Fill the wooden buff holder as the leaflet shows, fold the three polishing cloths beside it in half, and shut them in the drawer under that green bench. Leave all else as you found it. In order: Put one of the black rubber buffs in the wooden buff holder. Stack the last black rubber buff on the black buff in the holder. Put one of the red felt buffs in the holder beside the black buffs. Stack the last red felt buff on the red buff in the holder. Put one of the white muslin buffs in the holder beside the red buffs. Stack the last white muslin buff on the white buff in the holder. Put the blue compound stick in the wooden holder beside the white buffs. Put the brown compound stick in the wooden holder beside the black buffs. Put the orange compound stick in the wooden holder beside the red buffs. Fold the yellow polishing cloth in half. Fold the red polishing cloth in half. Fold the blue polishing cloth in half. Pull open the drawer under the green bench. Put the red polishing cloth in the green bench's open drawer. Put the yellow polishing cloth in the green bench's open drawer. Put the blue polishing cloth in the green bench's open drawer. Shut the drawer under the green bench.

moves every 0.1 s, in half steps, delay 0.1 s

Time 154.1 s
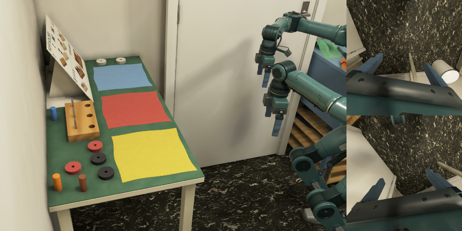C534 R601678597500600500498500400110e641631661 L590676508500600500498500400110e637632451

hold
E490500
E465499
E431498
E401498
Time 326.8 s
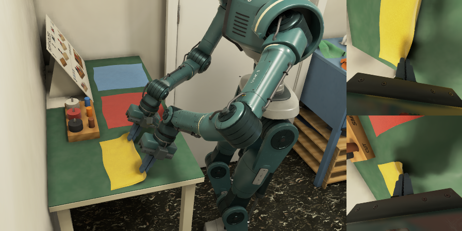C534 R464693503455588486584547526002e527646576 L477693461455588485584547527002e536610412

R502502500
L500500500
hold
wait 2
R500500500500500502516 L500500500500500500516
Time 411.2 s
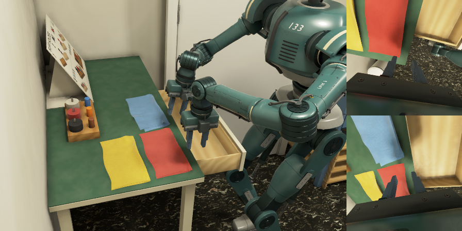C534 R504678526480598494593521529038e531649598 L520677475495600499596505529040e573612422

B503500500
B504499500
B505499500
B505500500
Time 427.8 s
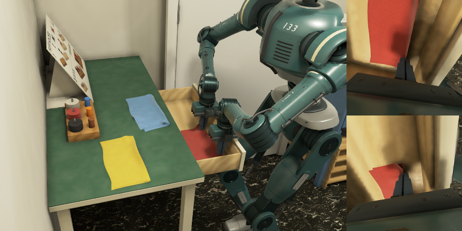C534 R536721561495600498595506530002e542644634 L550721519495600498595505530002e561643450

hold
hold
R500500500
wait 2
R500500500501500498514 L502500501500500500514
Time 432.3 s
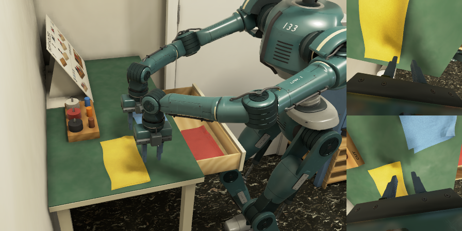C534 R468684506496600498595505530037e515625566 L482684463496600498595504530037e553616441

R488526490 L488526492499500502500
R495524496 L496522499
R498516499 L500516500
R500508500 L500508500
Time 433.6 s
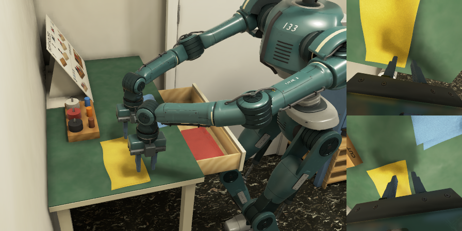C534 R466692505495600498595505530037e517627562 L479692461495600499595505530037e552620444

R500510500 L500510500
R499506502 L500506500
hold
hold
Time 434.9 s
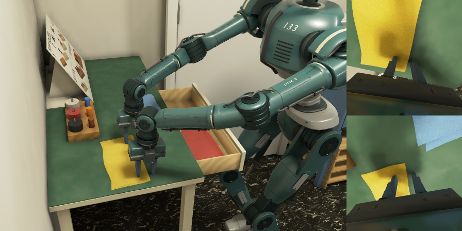C534 R466697505495600499595505530038e519628559 L479697461495600498595505530037e552622446

hold
L500508500
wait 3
R496508499 L498508499
R494508498500500500495 L496508499502500501496
R492508498 L494508498
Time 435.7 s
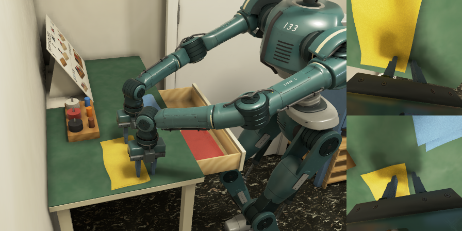C534 R466697505496600499595505530038e519627558 L479697461495600499595505530037e552622447

R490506497499500502495 L490506497499500502495
R489506496 L490506497
R490506497499500502496 L492508498499500502495
R490508497 L492508498
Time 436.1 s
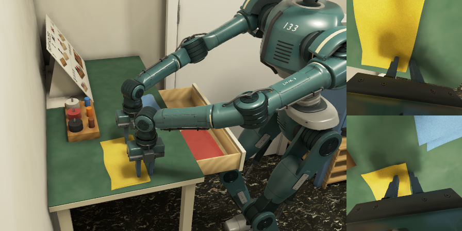C534 R465697504496600499595504530026e520626555 L478697461495600499595505530026e551622448

R492506498499500502494 L492506498500500500495
R490506499 L490506497
R492506500499502502496 L493508496500500500495
R492508500 L493508496
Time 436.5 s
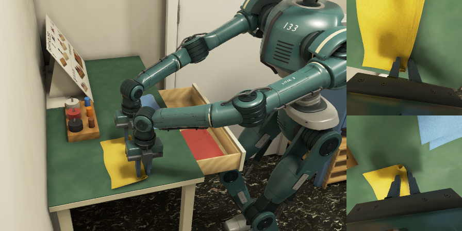C534 R464697504495600499595505530018e520625554 L477697461495600499595505530018e550622450

R489508501500500500494 L494506494500500500495
R487506500 L492506493
R491506503502500501495 L492508491500500500495
R492508504 L494508492
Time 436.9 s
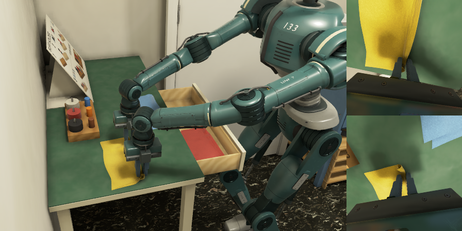C534 R463697503495600498595505530009e523622547 L476697461495600500595505530009e550622452

R494508506502500501497 L499508491498500499497
hold
R497510510503502499497 L502508492498498499497
R497510510
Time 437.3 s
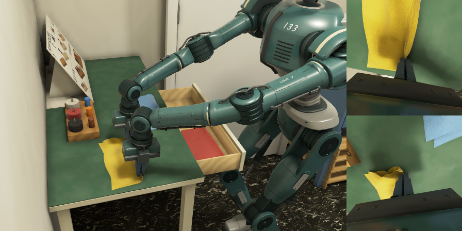C534 R462697503495600498595506531002e523621546 L475697461495600500596505529002e549622452

hold
L503510490
hold
hold
hold
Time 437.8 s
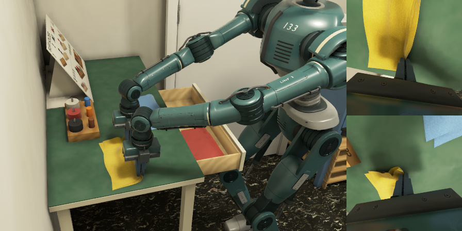C534 R462697502495600498595506530002e523621546 L475697461494600500595506530002e550622452

hold
R497504510e496504511 L502506492
R496498507e492508520 L502500492
R496490507e487508529 L504492493
R498482508e484506537 L504482493
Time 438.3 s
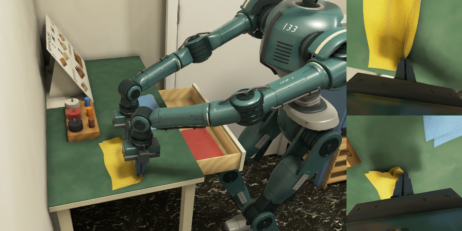C534 R462696503495600498595505530002e521622549 L475696461494600500595505530002e550622451

R498474506e484504537 L502472492496498499500
R498468506e486500531 L502466494
R498460506501502503500e483498526 L502462494
R499456504e484492524 L501458496498500499500
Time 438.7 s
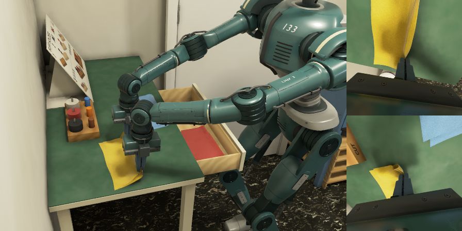C534 R462689503494600498595506530002e518623556 L475689461495600499595506530002e550618448

R501456504 L503456497
R501456504502500501500 L506456500498500499500
R505454506 L508454500
R510454507 L512456502498498499500
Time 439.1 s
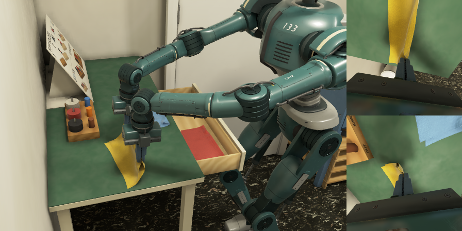C534 R463680503494600498595507530002e515621560 L476680462494600498595506530002e551613444

R515458511 L517458507
R519460514 L520460510498500499500
R522464515 L524464512
R526468518 L527468515
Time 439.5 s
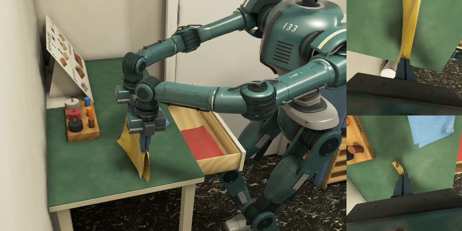C534 R467671505493600498595507530002e513620568 L480671464494600497595507530002e553609439

R528476524 L529476520
R531484529503500499500 L532484525
R529492528503500497500 L530492524501500496500
R524496524 L524498522
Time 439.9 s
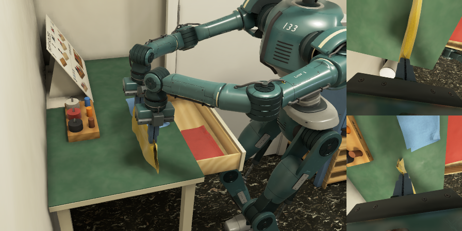C534 R473667510494600499595506530002e511622576 L486667469494600498595506530002e555607435

R519500519 L518500516
R516502517501500498500 L517502514
R511500512 L512500508
R506500508 L507500504
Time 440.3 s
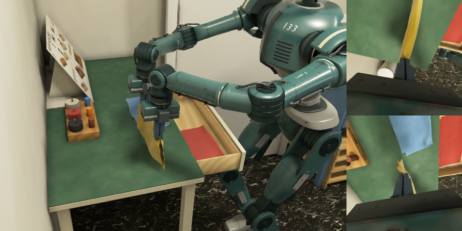C534 R476667514495600499595505530002e511624581 L489667473495600498595505530002e556608434

L504500501
hold
hold
hold
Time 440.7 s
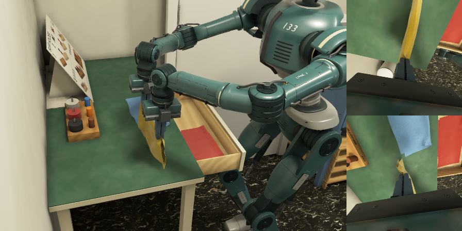C534 R477667514495600499595505530002e511624581 L490667473495600498595505530002e556608434

hold
hold
hold
hold
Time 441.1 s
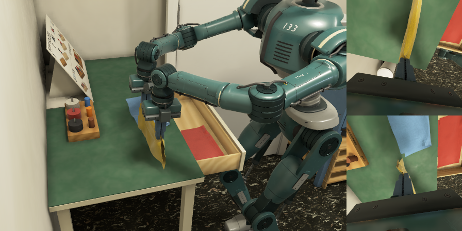C534 R477667514495600499595505530002e511624581 L490667473495600498595505530002e556608434

hold
hold
R503500505 L503500503
R507500511 L506500508
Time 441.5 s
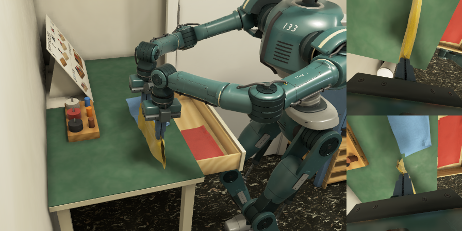C534 R477667514495600499595505530002e511624582 L490667473495600498595505530002e556608434

R512500516 L510500514
R514500521 L517500520
R519498527 L521500526
R523498532 L524498531
